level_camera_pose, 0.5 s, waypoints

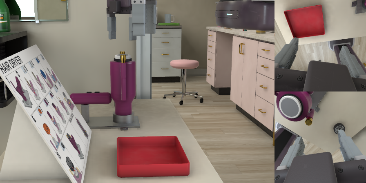R -50 87 1357, 0 100 0, -80 0 61, 78. L 18 50 1018, -1 100 0, 28 0 96, 94. Base. Camera 361, 0 20 98, 100 0 0
R488522589500600500420500561078 L505513504499600500528500596094 B500500500

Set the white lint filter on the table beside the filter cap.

R488525567500600499424500565078
